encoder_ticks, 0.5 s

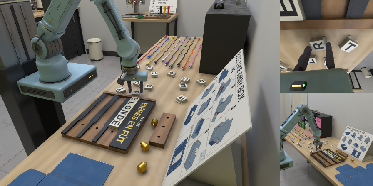R joints 4 38 5 118 -14 29 -103, 509 -1 29, 0 0 -100, -98 -21 0, 42. Torso joints 512. Base. Camera 868 -736 473, -34 80 -49, 93 38 -4
2093,2480,2105,3387,1886,2374,876,42,512,0,0,2048

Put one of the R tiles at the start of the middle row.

2091,2492,2103,3386,1887,2360,882,2,512,0,0,2048
